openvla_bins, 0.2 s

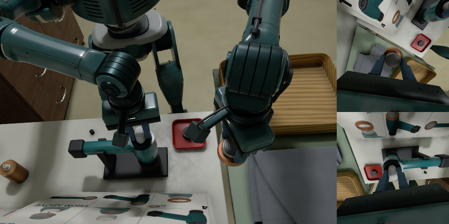R -68 51 616, 8 55 83, -98 17 -2, 23. L 124 63 494, 9 55 83, -29 -78 55, 43. Base. Camera 710, -9 -55 -83

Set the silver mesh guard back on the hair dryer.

128 129 129 128 128 128 38 128 128 128 128 128 128 77 128 128 128
